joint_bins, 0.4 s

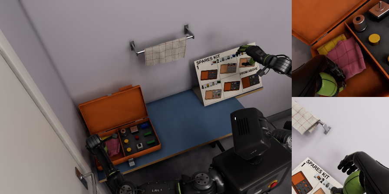R joints 144 79 -97 120 71 -58 43, 461 -312 353, 70 8 -71, 70 9 71, 46, tips 15 16 125, 21 77 125, 4 77 125, -13 78 122, -28 80 109. L joints 79 67 -61 63 82 -84 -11, 504 539 26, -27 1 -96, -96 8 27, 2, tips 15 -38 124, 21 -55 125, 4 -55 125, -12 -56 122, -28 -58 109. Torso joints 230. Base. Camera -305 486 1152, 69 -21 -69, -42 -89 -15

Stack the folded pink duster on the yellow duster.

128 128 128 128 128 128 128 123 128 128 128 128 128 128 128 128 128 128 128 128 128 128 128 136 127 131 129 126 118 129 147 128 145 128 127 102 125 129 107 127 128 111 128 128 112 128 128 128 128 128
